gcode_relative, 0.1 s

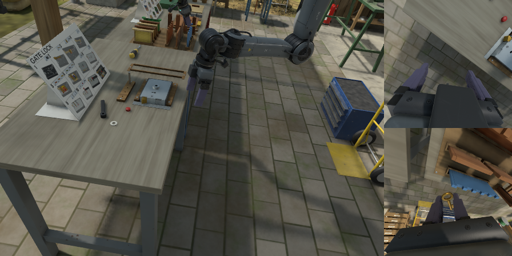R 172 -703 136, -37 -4 -93, 12 -99 0, 27. L 440 253 215, 18 0 -98, 0 -100 0, 94. Base. Camera 750 1040 761, -29 -71 -64, -95 30 10

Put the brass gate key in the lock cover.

T1 G91 G1 X7.0 Y12.3 Z-0.3 A1.4 B-1.0 C0.6 S0.0
